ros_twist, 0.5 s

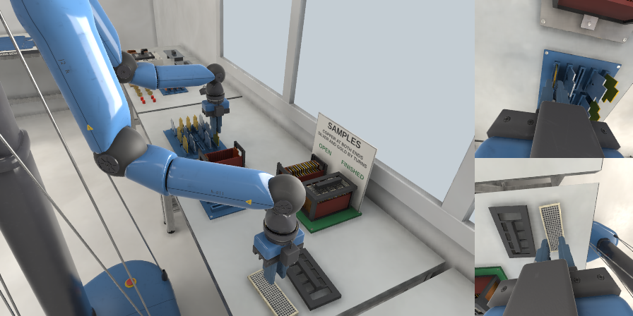R 396 -447 881, 0 0 -100, -99 -12 0, 20. L 521 233 881, 0 0 -100, -100 -1 0, 9. Base. Camera 122 -825 1478, 36 76 -54, 91 -41 2

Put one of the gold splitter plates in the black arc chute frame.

right_twist: {linear: {x: 0.000, y: 0.000, z: 0.000}, angular: {x: 0.00, y: 0.00, z: 0.00}}
right_gripper: {position: 0.020}
left_twist: {linear: {x: -0.001, y: 0.001, z: 0.001}, angular: {x: 0.00, y: 0.00, z: 0.00}}
left_gripper: {position: 0.002}
cmd_vel: {linear: {x: 0.000, y: 0.000}, angular: {z: 0.000}}
